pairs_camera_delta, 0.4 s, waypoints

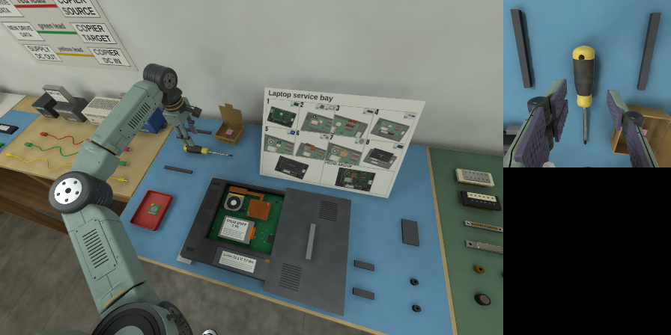R -227 -119 841, 12 54 83, 26 -83 50, 46. Base. Camera 1562, -12 -54 -83

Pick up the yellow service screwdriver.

position x=+6 y=+43 z=+59 rotation rx=-0.1 ry=-0.3 rz=-0.4 | base forward=+0 left=+0 turn_left=+0.0
